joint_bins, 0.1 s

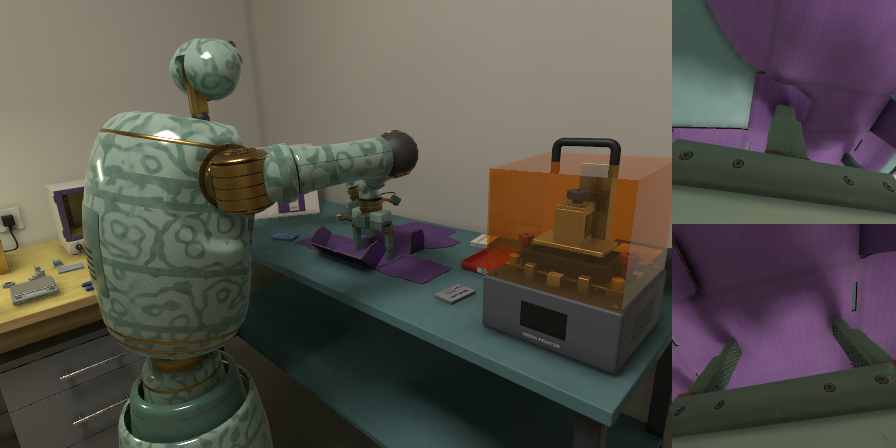R joints 109 14 -111 84 -108 83 -143, 549 -47 15, 0 0 -100, 13 -99 0, 107. L joints 93 20 -86 70 113 -83 79, 629 61 21, 5 -30 -95, 13 -94 30, 0. Torso joints 193. Base. Camera -166 -934 435, 53 80 -28, 82 -57 -7

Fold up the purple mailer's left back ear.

128 128 128 128 128 128 128 250 134 129 125 130 132 118 134 0 128 128 128 128
